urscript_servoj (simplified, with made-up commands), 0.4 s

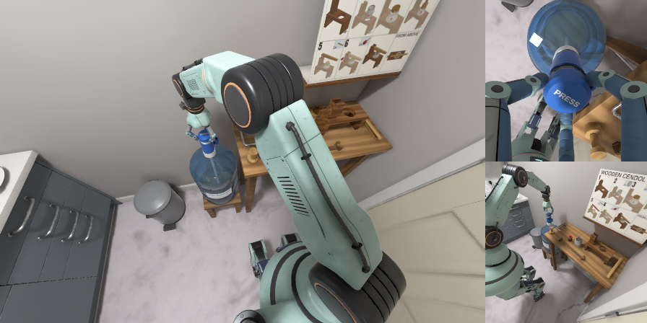R joints -25 43 71 -4 59 107, 539 262 102, 0 0 -100, 17 -99 0, 52, tips 0 -33 146, 31 18 146, -30 18 146. Torso joints 253. Base. Camera 40 196 685, 50 -10 -86, -20 -98 0
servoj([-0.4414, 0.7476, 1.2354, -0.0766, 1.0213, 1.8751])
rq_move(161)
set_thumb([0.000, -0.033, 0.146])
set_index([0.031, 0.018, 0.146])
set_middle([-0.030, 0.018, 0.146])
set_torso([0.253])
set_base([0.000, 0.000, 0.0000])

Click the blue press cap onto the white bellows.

servoj([-0.4395, 0.7586, 1.2418, -0.0773, 1.0041, 1.8748])
rq_move(188)
set_thumb([0.000, -0.028, 0.145])
set_index([0.019, 0.013, 0.143])
set_middle([-0.020, 0.014, 0.143])
set_base([0.000, 0.000, -0.0002])
